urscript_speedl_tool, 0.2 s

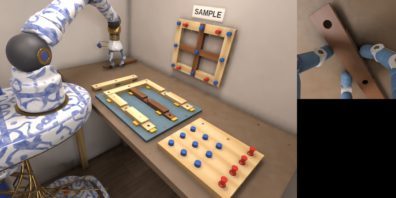R -183 405 1090, 0 100 -1, 27 1 96, 45, tips 0 -30 147, 27 15 147, -27 16 147. Base. Camera 1276, 3 51 86, 100 -6 0

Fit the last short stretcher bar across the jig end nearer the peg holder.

speedl(in_tool([0.000, 0.000, 0.000, 0.00, 0.00, 0.00]), a=5)
rq_move(191)
set_thumb([0.000, -0.016, -0.005])
set_index([0.010, 0.006, -0.005])
set_middle([-0.016, 0.004, -0.005])
set_base([0.000, 0.000, 0.00])
